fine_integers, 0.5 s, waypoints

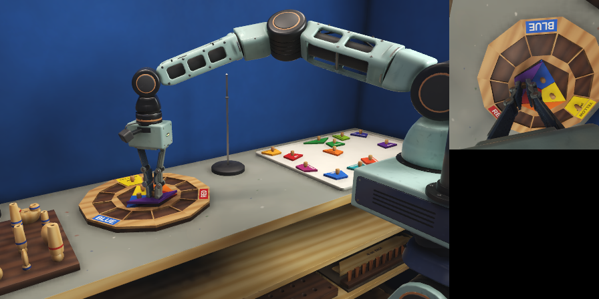R 520 415 53, 1 1 -100, 75 66 1, 11. Base. Camera -357 744 448, 81 -51 -30, -53 -85 -2
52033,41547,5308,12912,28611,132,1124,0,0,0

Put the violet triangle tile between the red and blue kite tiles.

51966,41621,4185,12532,28695,68,0,3,-25,0
